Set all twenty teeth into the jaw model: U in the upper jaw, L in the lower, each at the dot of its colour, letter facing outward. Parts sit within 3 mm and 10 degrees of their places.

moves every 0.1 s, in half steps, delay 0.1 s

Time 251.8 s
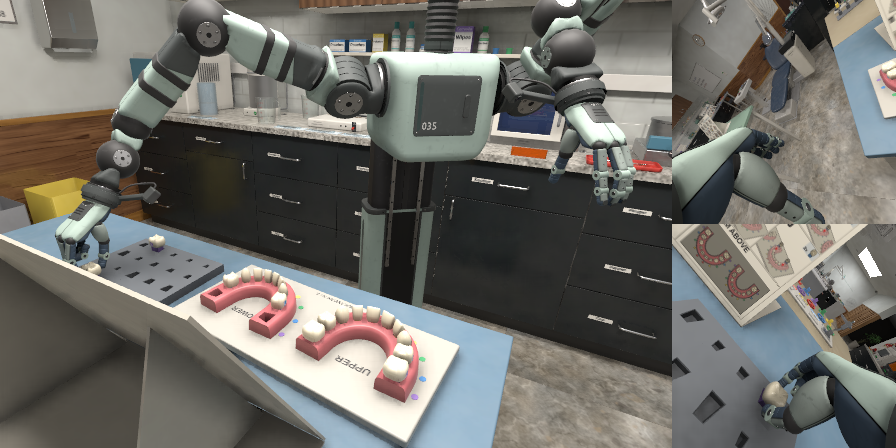C523 R392589403499600499451499413014t512520604i513558605m506537563r491534555e446490438 L590543385500600501480499598081t513510603i518411604m503411605r489410602e628458449

Rt500499500i500500501
Rt501505499i501495499m500500499r501500499
Rt501510498i501490497m500500497r500500497
Rt501514497i502487496
Rm500500497
R502490504t501515496i502487496m500500497r500500498
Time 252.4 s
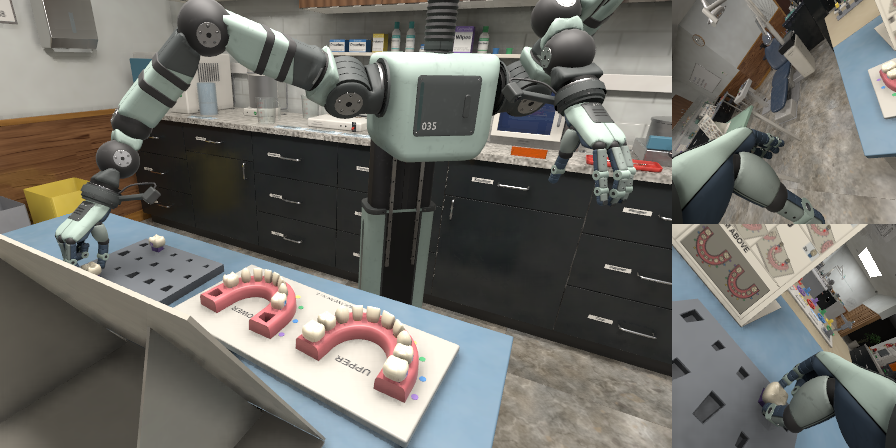C523 R392589403499600499451499413011t513522604i513556605m506537560r491534553e446490438 L590543385500600501480499598081t513510603i518411604m503411605r489410602e628458449

R502476504t501514496r500500498
R504458502500506500500m500500497r500500498
R508444500500516500500r500500498
R516440498500526500500
R526448494500534500500m500500498r500501498
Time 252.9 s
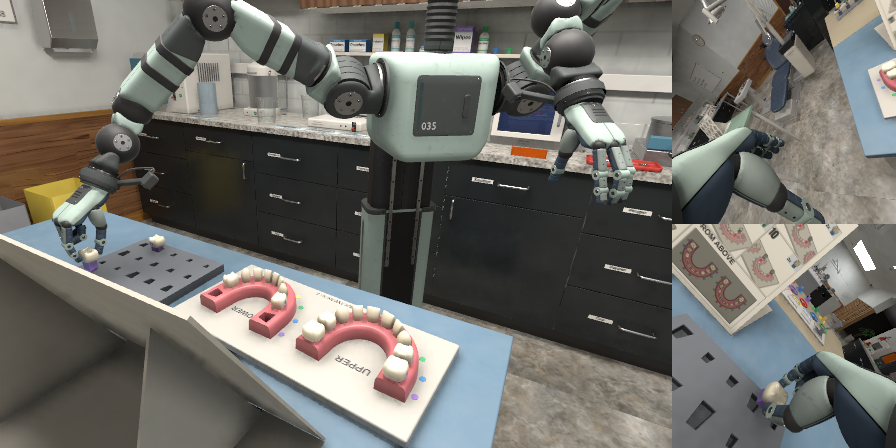C523 R393580403499600499444499417011t512522604i513556605m506537556r491534550e449483436 L590543385500600501480499598081t513510603i518411604m503411605r489410602e628458449

R534458492500536498500
R540468490500536498500
R546478490500538500500m500501498r500501498
R550486489500538500500
R552490489500536500500
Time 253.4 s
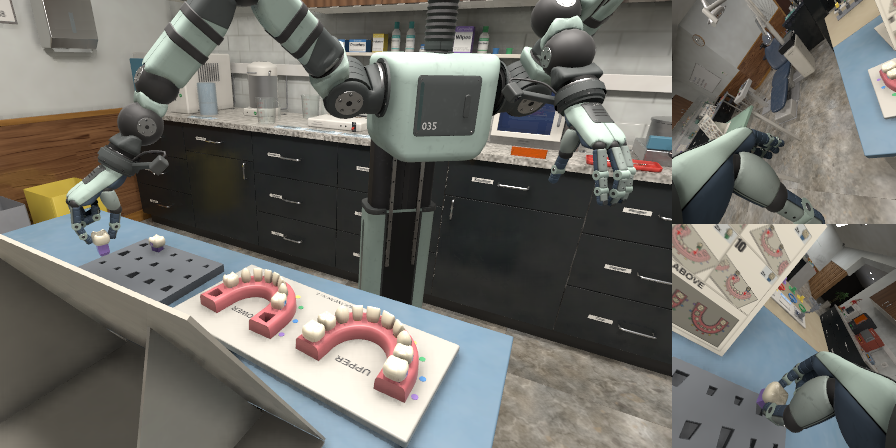C523 R404571400499600499418499443011t513522604i513556605m506538553r491536547e467469429 L590543385500600501480499598081t513510603i518411604m503411605r489410602e628458449

R552492489500536500500
R552496489500536500500
R550498489500538500500
R550498489500538500500
R552498489500538500500
